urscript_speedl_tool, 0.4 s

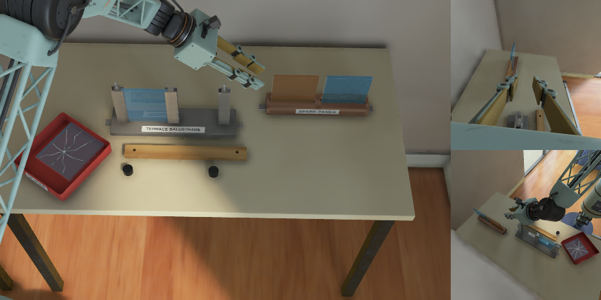R 95 1353 1067, 77 64 -5, -6 -1 -100, 42. Camera 1614, 1 85 52, 100 -1 0

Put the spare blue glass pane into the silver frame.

speedl(in_tool([0.133, -0.081, 0.234, 0.03, 0.02, -0.04]), a=5)
rq_move(195)
